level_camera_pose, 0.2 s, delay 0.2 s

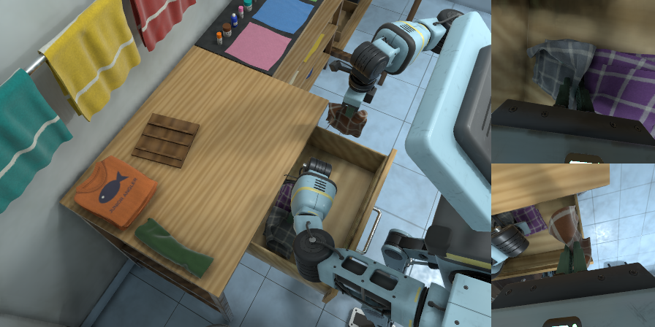R 296 886 657, 1 100 -1, 48 0 88, 4. L 133 1159 424, -31 87 -39, 38 49 78, 13. Base. Camera 1811, -1 88 48, 100 2 0
R574722414501600499548500588004 L533790356469587461538549578013 B500500500

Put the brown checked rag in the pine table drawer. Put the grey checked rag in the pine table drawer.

R574722414501600499548500588005 L533788355469587461538549579025
